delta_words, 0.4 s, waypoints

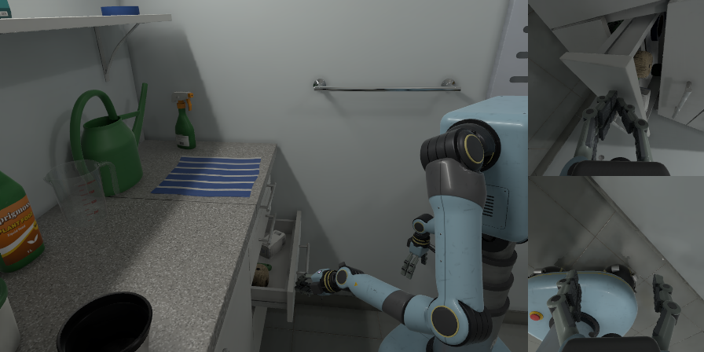R 607 997 1144, 0 100 0, 81 0 59, 104. L 97 833 898, -58 58 57, -40 -81 43, 0. Camera 1360, -1 43 90, 100 3 0

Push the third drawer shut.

R right 0 L left 73 away 11 tipaway 3 ccw 4 tipleft 3 open 1
